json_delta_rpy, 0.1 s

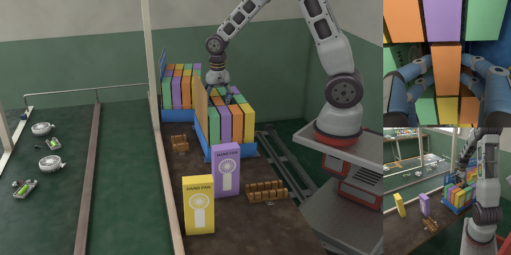R 476 -431 186, 0 0 -100, 80 -59 0, 40, tips 18 -28 146, 18 28 146, -18 27 147, -18 -28 146. Base. Camera 1546 492 834, -62 -63 -47, -70 72 -4

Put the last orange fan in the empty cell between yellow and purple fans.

{"arm": {"position": {"x": 0.4, "y": 1.0, "z": 7.5}, "grip": 0.45, "thumb": {"thumb_x": 0.0, "thumb_y": -3.7, "thumb_z": 0.0}, "index": {"index_x": 0.0, "index_y": 3.6, "index_z": 0.0}, "middle": {"middle_x": 0.0, "middle_y": 3.6, "middle_z": 0.0}, "ring": {"ring_x": 0.0, "ring_y": -3.7, "ring_z": 0.0}}}
